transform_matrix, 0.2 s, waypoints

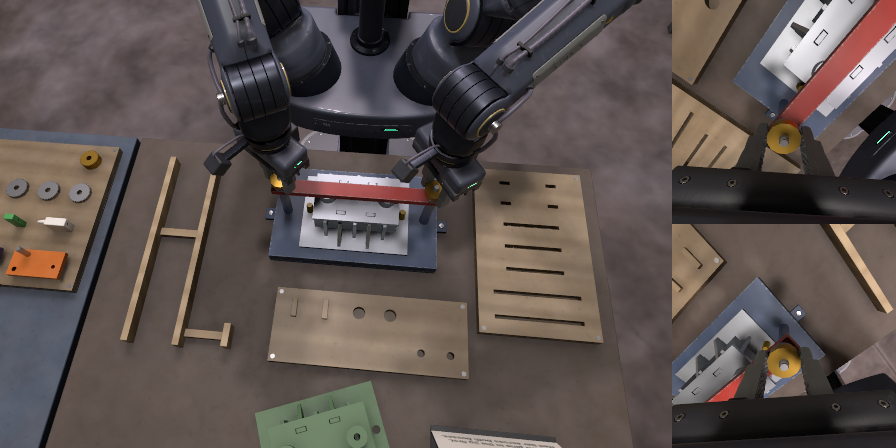R 398 -130 134, 0 0 -100, -59 -81 0, 34. L 396 131 133, 0 0 -100, -83 -56 0, 34. Base. Camera 765 11 801, -40 -5 -91, -10 100 -2
right matrix: 0.807 -0.590 0.004 0.398 -0.590 -0.807 0.000 -0.130 0.003 -0.002 -1.000 0.134; gripper: 0.034
left matrix: 0.561 -0.828 0.000 0.396 -0.828 -0.561 0.001 0.131 0.000 -0.001 -1.000 0.133; gripper: 0.034
base: 0.000 0.000 0.000

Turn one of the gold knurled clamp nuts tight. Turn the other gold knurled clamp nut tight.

right matrix: 0.444 -0.896 0.002 0.396 -0.896 -0.444 -0.002 -0.128 0.002 -0.001 -1.000 0.134; gripper: 0.025
left matrix: 0.116 -0.993 0.000 0.395 -0.993 -0.116 0.001 0.131 -0.001 0.000 -1.000 0.133; gripper: 0.000
